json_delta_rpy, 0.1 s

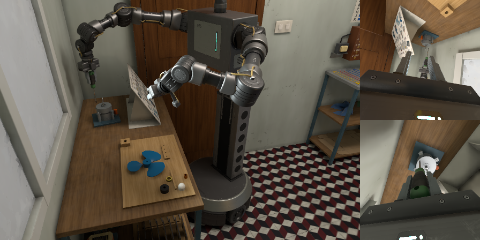R 657 -399 262, 0 0 -100, -95 -31 0, 33. L 530 114 327, 0 -78 -62, 100 0 0, 40. Base. Camera 1038 1063 842, -48 -71 -52, -82 57 -2

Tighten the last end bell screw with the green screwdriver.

{"right": {"position": {"x": 1.4, "y": 6.9, "z": 0.0}, "rotation": {"roll": 0.3, "pitch": 0.0, "yaw": 12.2}, "grip": 0.18}}
